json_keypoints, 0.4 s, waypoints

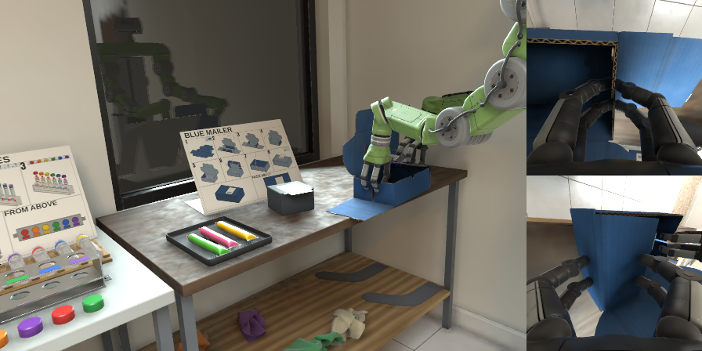R 589 -188 82, 2 64 -77, -12 77 63, 64, tips 18 -41 141, 18 40 141, -18 39 141, -18 -41 141. L 570 38 52, 15 1 -99, -9 100 0, 0, tips 17 4 144, 18 -9 145, -18 -7 144, -18 7 144. Base. Camera -193 1085 426, 77 -59 -24, -62 -78 -7
{"right": {"points": [586.9, -264.1, 175.1, 594.4, -220.3, 55.9, 583.8, -155.5, 108.9], "thumb": [18.4, -40.5, 140.7], "index": [18.4, 39.9, 140.8], "middle": [-18.4, 39.5, 141.1], "ring": [-18.4, -40.7, 140.8]}, "left": {"points": [552.0, 36.9, 170.9, 569.5, 48.4, 52.3, 571.3, 28.4, 52.3], "thumb": [17.1, 4.3, 144.4], "index": [18.4, -8.9, 144.8], "middle": [-18.4, -6.8, 144.0], "ring": [-18.4, 6.6, 144.2]}, "base": [0.0, 0.0, 0.000]}

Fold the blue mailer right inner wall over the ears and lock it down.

{"right": {"points": [587.9, -255.9, 173.5, 594.1, -218.3, 53.1, 585.3, -154.5, 98.3], "thumb": [18.3, -38.7, 140.7], "index": [18.4, 35.0, 133.8], "middle": [-18.4, 34.5, 134.1], "ring": [-18.4, -38.7, 140.8]}, "left": {"points": [552.6, 37.7, 163.4, 568.3, 49.0, 44.5, 570.3, 29.1, 44.6], "thumb": [17.2, -5.8, 138.4], "index": [18.4, 7.5, 137.3], "middle": [-18.4, 9.1, 135.8], "ring": [-18.4, -9.2, 136.2]}, "base": [0.5, -0.5, 0.000]}
